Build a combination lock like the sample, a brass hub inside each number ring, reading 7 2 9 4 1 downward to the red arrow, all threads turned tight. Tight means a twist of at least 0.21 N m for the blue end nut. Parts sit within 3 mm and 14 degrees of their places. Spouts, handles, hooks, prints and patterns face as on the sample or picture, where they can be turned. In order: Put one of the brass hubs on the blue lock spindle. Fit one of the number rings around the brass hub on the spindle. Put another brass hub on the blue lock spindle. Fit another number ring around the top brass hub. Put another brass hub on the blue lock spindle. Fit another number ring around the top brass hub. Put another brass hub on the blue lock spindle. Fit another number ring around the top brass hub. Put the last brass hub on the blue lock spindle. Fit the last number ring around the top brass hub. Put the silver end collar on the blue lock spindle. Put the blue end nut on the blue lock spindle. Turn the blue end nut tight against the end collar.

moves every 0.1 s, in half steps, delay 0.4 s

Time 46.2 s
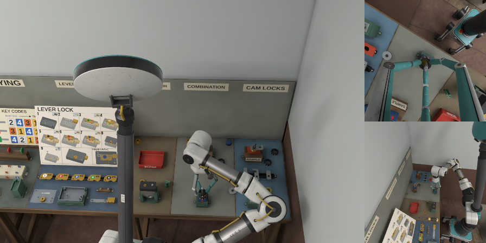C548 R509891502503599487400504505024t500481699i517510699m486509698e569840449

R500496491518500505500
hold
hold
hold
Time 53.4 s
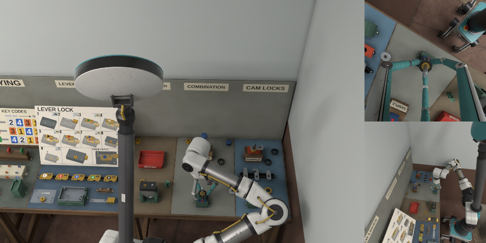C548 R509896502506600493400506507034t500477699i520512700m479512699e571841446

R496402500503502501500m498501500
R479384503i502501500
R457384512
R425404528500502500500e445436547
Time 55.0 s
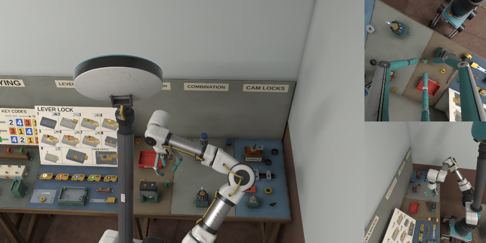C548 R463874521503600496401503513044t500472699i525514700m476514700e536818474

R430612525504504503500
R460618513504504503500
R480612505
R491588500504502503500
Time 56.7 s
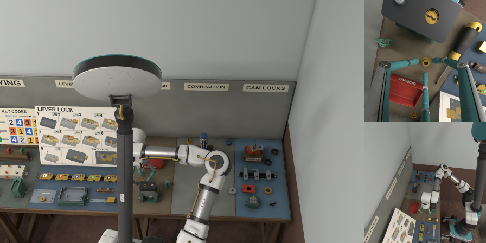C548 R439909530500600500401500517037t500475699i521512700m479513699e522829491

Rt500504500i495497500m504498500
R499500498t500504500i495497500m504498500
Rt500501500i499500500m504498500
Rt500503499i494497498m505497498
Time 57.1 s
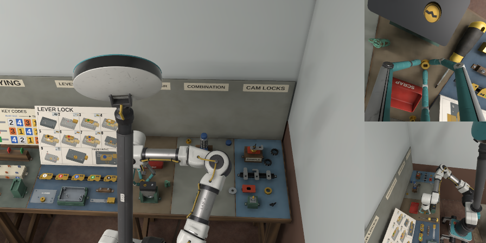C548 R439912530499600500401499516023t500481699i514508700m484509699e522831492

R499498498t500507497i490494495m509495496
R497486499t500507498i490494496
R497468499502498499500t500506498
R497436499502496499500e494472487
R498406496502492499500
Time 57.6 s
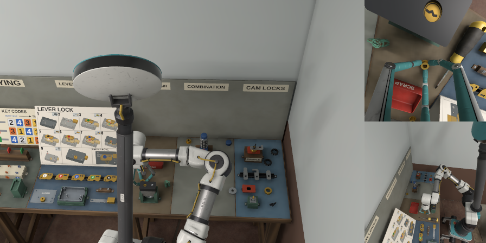C548 R439912530499600500401499516018t500484699i512507700m486508699e523831492

R510384493500486500500
R524374486500476500500
R553384476499466498500e540476463
R579398466499456498500e560484455
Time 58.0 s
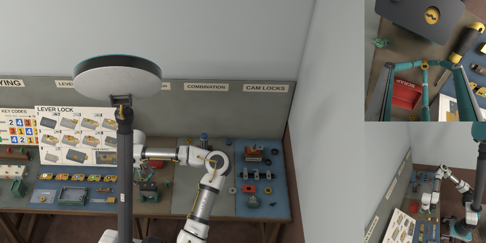C548 R439905530500600500401500514018t500484699i512507699m486508699e522827490

R600416458499450498500e585498446
R612430452500446500500e595510443
R620444449500444500500e600522440
R624454449499444498500e599530439
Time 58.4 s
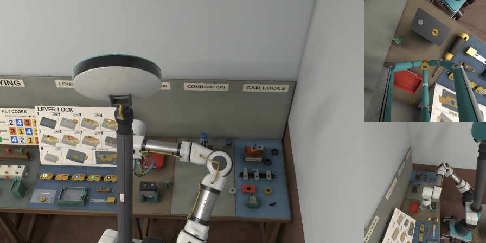C548 R446887527500600500400500499018t500484699i512507699m486508699e527822485

R628462447499444498500e597536435
R628470447499444498500e592540433
R629476446499444498500e593546426
R629482444499444498500e587532409
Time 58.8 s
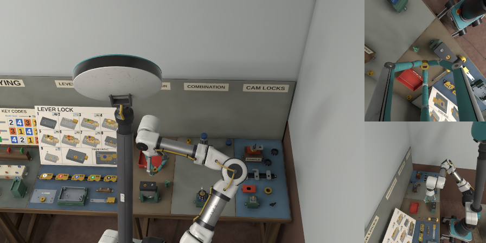C548 R462878521499600501404499473018t500484699i512507699m486508699e542824475

R629490446499444498500e583534404
R627498445499446498500
R614510451499452498500
R596522460499458498500
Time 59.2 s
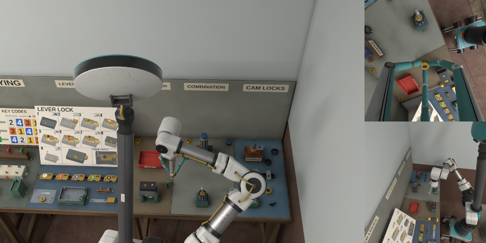C548 R482873512499600501416500445018t500484699i512507699m486508699e557830463

R564526471499470498500e540542449
R534526483499478498500e526526463
R514518491
hold
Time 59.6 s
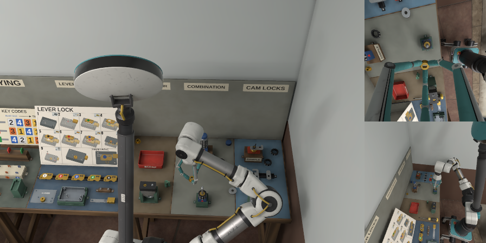C548 R502874504499600500435500424018t500484699i512507699m486508699e568837449

hold
hold
hold
hold
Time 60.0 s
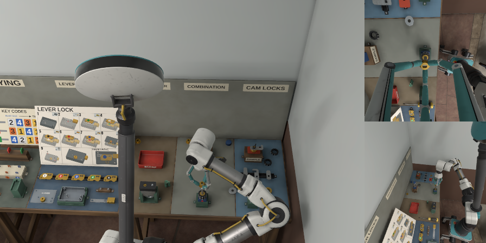C548 R509878502500600500445500417018t500484699i512507699m486508699e571840444

R496502497499502498500
R496506497497502499500
R496510497
R497512499
R499512498
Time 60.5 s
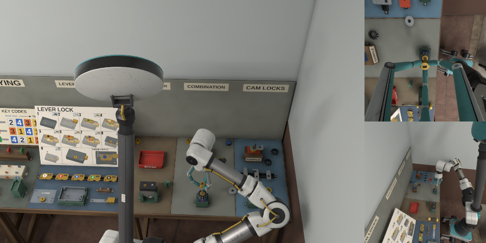C548 R509878501500600500445500417018t500484699i512507699m486508699e571840444

R499514498
R499518498
R497524499
R497540499
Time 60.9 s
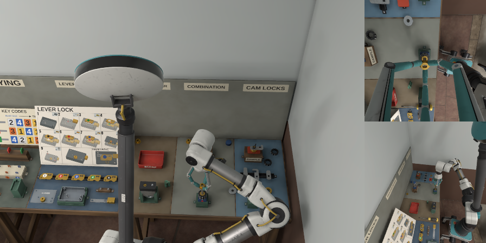C548 R509880501500600499444499417018t500484699i512507699m486508699e571840445

R496554497
R496554497
R496544497
R497526499e508514494
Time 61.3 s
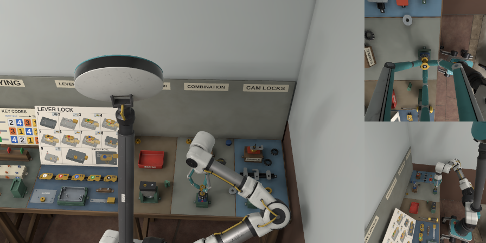C548 R509885501500600498444499417018t500484699i512507699m486508699e572842445

R497516499e506508495
Re504504494
hold
hold
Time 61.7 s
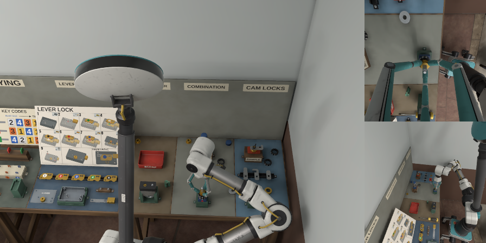C548 R509892501500600499444499417018t500484699i512507699m486508699e573846444

hold
R497498499500502500500t500504499i494496498m507496498
R497498499500504500500t500501499i498499499m502499499
R497496499t500499500i501500500m499500500
R497492499t500499500i501501500m499501500
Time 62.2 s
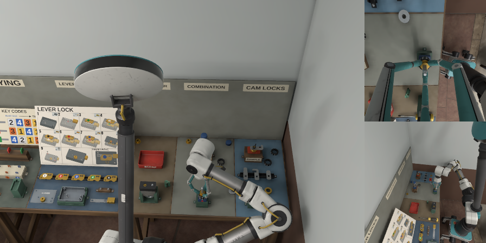C548 R509893501500600499444499417018t500484699i512507699m486508699e573846444

R497478499t500498500i501501500m498501500
R499460503500502500500t500498500i502501500m498501500
R507434519500512500500t500494500i506503500m495503500
R517412540502524499500t500489500i511506500m491505500
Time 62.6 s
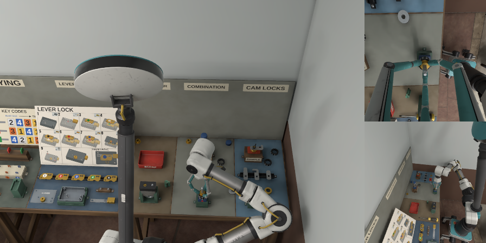C548 R509893501500600498443499418021t500482699i514508700m485509699e573846444

R529408573502544499500t500485501i514508500m487508500e472452525
R540416596501564497500i511507500m489506500e463440529
R550434618501578497500e458444538
R556450629501586497500m498501500e457460550
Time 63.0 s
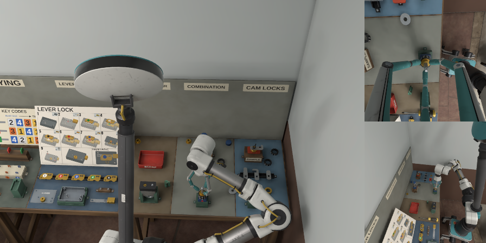C548 R510883505500600499437499423040t500472699i522513700m477513699e572843445

R559470636504588498500e457474559
R558488638504586498500e455486568
R558508638504574498500e455498573
R557526635504560498500e455508577
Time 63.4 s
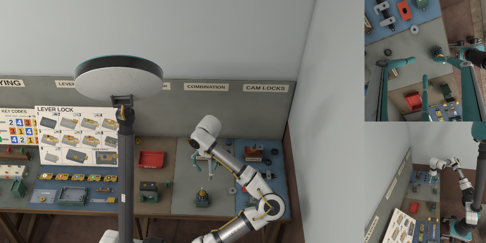C548 R517874521500600498414499449059t500465700i531518700m469518699e565834451

R553554623504538498500e463522571
R546582604e476536561
R530612572
R517632540
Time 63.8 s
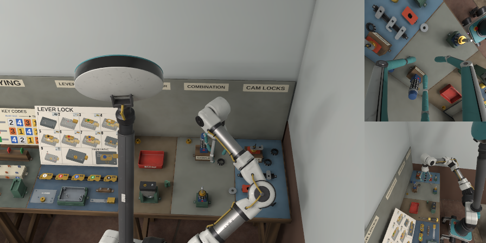C548 R527874542499600499401499489059t500465700i531518700m469518699e558832462

R505632515
R499618503e526556499
R497592499e518542500
R496566497e510526502
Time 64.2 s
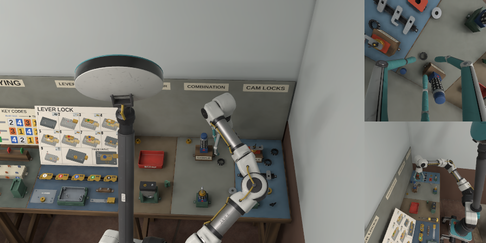C548 R533892557500600500400500497059t500465700i531518700m469518699e556838470

R496538497e506522504
Re502510504
hold
hold
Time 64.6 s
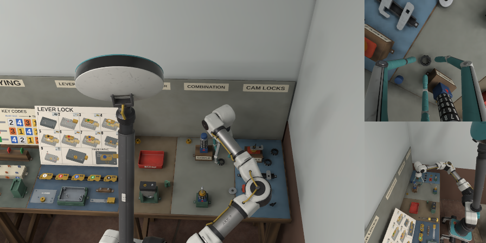C548 R533906557500600500400500497059t500465700i531518700m469518699e560845469

hold
hold
R498504496t500506500i495497500m505498500
R498512496t500512500i490494500m510495500
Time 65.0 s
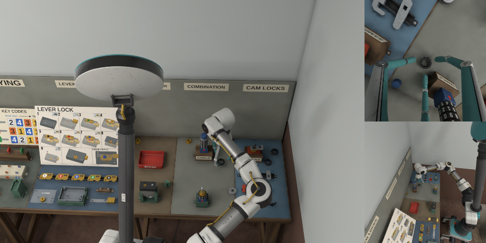C548 R533908557500600500400500497059t500465700i531518700m469518699e560846469

R498518496t500513500i490494500m510494500
R497520499t500512500i489494500m510494500
R497516499t500506500i496497500m504497500
R497510499t500501500i500499500m504498500
R497510499497500499500t500505498i494496498m504498499
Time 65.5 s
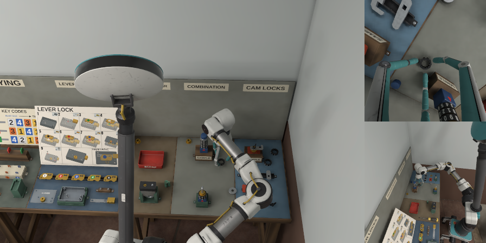C548 R533910557500600501400500497038t500476700i522513700m478513699e561847468

R497510499t500509497i489494497m509495497
Rm508495497
Ri490495497
Rm507496498
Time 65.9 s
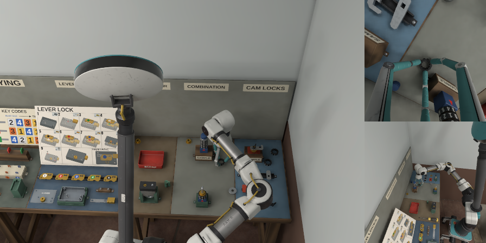C548 R533911557500600501400500497031t500479700i520511700m481511700e561847469

R499508498
R498496496
R497478493500502500500
R486450471500512500500
